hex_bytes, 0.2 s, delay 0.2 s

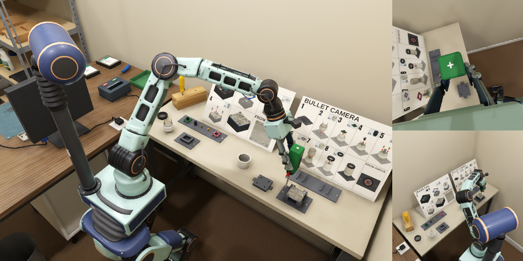R 335 788 733, 38 88 -30, -62 0 -79, 41. Base. Camera 1008, -1 66 75, 100 1 0

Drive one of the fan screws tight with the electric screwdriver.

7F78058238037FE80ECCC800800800
